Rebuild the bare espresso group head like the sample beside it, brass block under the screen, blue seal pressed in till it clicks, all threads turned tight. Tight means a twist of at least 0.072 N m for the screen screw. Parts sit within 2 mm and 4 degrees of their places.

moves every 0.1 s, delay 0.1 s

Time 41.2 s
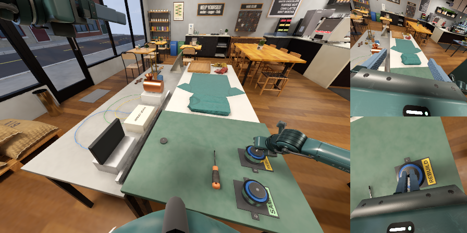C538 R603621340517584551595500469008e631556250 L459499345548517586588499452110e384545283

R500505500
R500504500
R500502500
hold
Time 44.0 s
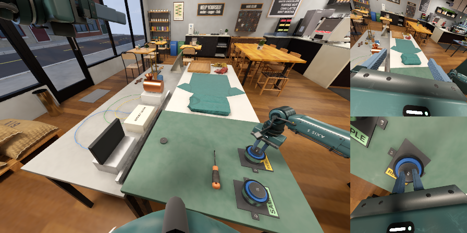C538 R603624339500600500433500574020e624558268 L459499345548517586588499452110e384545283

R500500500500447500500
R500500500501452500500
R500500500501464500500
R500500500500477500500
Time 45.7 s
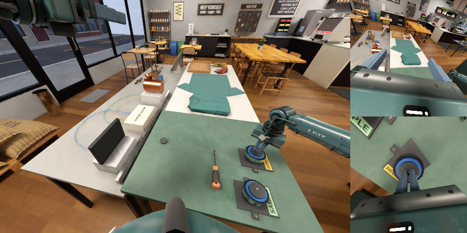C538 R603624339500600500434500575008e624557268 L459499345547517586588499452110e384545283

R500500500500557500500
R500500500500557500500
R500500501499557500500
R500500501499558500500
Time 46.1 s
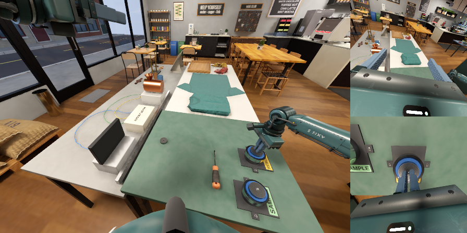C538 R603624339500600500510500599008e624559268 L459499345548517586588499452110e384545283

R500500501500558500500
R500500501500557500500
R500500501500557500500
R500500501500557500500
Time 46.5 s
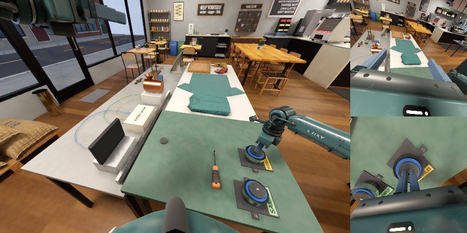C538 R603624339500600500581501559008e624560268 L459499345548517586588499452110e384545283

R501500501500557500500e500499501
R501500501500557500500
R501500501500557500500
R501500501499557500500
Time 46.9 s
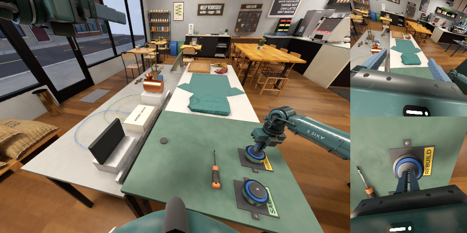C538 R603624339499600500598501481008e624560267 L459499345548517586588499452110e384545283

R501500501499557500500
R501500501499558499500
R501500501500558499500
R501500501500557499500
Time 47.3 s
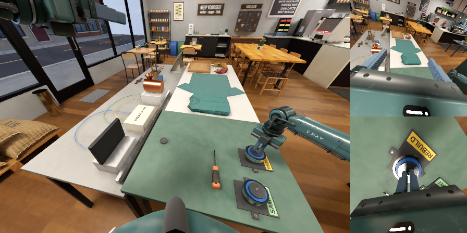C538 R602624339499600500552500415008e623561267 L459499345548517586588499452110e384545283

R502500501500557500500
R502500501500557500500
R502500501499557500500
R502500501499555500500
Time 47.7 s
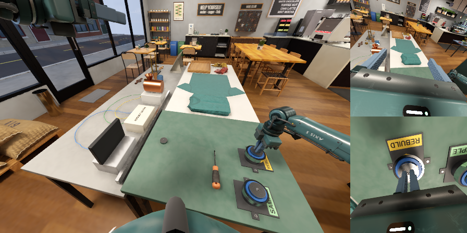C538 R602624339499600500472500404008e623563267 L459499345548517586588499452110e384545283

R502500500499542500500
R502500500500527499500
R501500500500513499500e501497500
hold
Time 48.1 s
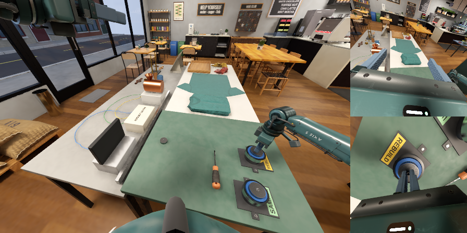C538 R602624339499600500422500437008e623564267 L459499345548517586588499452110e384545283

hold
R502500500500500500500
hold
R501500500500499500510
R501500500500492499500
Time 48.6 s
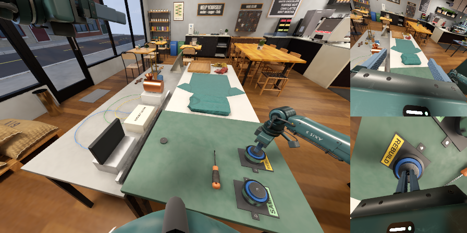C538 R603624339499600500420500440008e623563267 L459499345548517586588499452110e384545283

R501500500500482500500
R499500500500466500500
R499500500500452500500
R499500500501444500500
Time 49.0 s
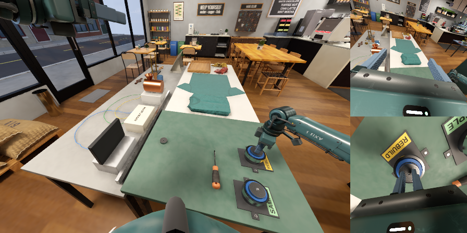C538 R603624339500600500446500416018e623563267 L459499345548517586588499452110e384545283

R500500500501443500500
R500500500501443500500
R500500501500442500500
R500500501500442500500
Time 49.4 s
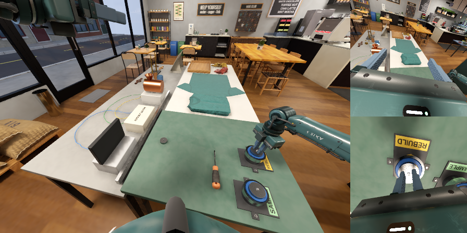C538 R603624339500600500525500403018e623562267 L459499345548517586588499452110e384545283

R500501500501442500500
R500500500501443500500
R500500500501443500500
R499500500500442500500
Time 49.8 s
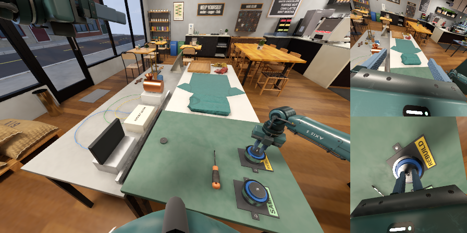C538 R603624339500600500589500454018e623561267 L459499345548517586588499452110e384545283

R500500499500442500500
R500500500500443500500
R500500500501443500500
R500500500501442500500
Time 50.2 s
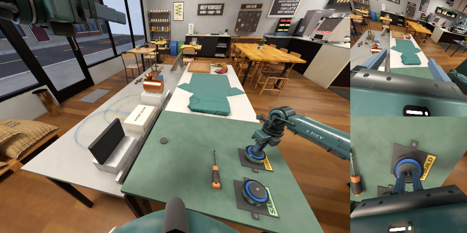C538 R603624339500600500594500534018e623560268 L459499345548517586588499452110e384545283

R500500500501442500500
R500500500500443500500
R500500500500443500500e501494501
R500500500500442500500
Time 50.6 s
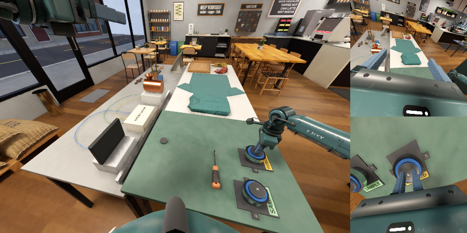C538 R603624339500600500538500593018e624560268 L459499345548517586588499452110e384545283

R500499500501442500500
R500500500501443500500
R501500500500443500500
R501500500500442500500
